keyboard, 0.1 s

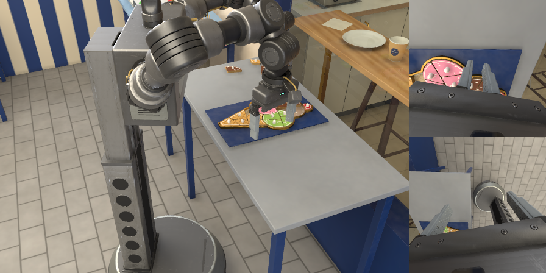R 156 660 907, 0 100 0, -81 0 -58, 110. L 302 1017 1726, 0 100 -1, 99 0 14, 20. Base. Camera 1945, -2 61 80, 100 3 0

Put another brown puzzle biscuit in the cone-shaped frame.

L> a2 w26
